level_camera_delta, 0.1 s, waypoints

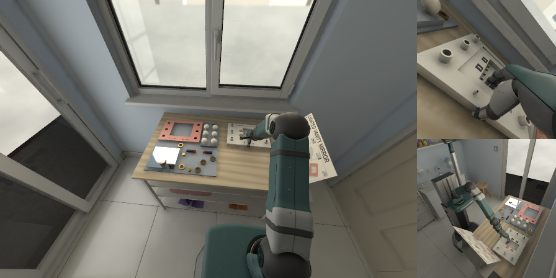R 278 748 659, 0 100 1, 17 -1 99, 59, tips 15 10 125, 21 84 125, 4 85 125. Base. Head 7 47. Camera 1534, 0 73 68, 100 0 0

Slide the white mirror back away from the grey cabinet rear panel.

R480500440499499500485t501520498i499485498m500492498
